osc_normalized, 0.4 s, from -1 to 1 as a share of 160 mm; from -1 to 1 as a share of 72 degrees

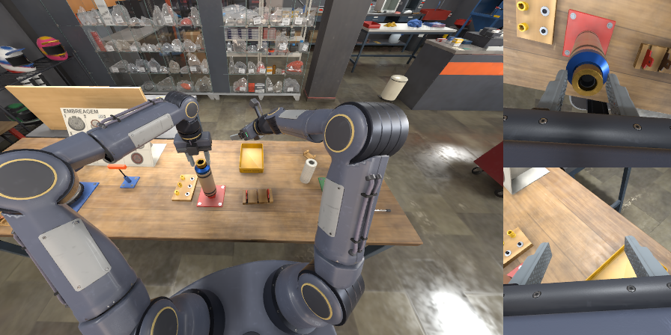R 646 -101 1048, 64 49 -59, 61 -79 0, 90. L 509 78 1040, 0 0 -100, -9 -100 0, 47. Base. Head -12 49. Camera 50 -17 1498, 64 -14 -75, -22 -98 0

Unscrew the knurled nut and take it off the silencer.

[0.000, 0.001, 0.002, 0.000, 0.000, 0.000, -0.64, -0.001, -0.003, 0.001, -0.001, -0.005, 0.240, 1.00, 0.000, 0.000, 0.000, 0.000, 0.000]
